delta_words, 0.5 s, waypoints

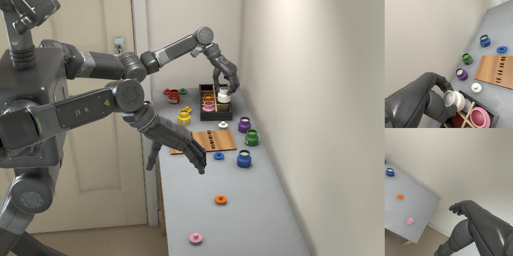R -46 691 940, 0 100 0, 100 0 7, 96, tips 15 -12 123, 21 106 124, 4 106 125, -13 107 122, -28 104 102. L 118 908 1720, -1 100 -1, -87 0 49, 31, tips 15 -24 124, 24 -69 125, 6 -70 125, -10 -42 56, -22 -42 51. Base. Camera 1030, 0 53 85, 100 1 0

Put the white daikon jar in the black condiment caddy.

R right 0 L right 1 down 6 tipaway 0 close 15t502483495i499509498m500510497r500501501l500500500 B500500500
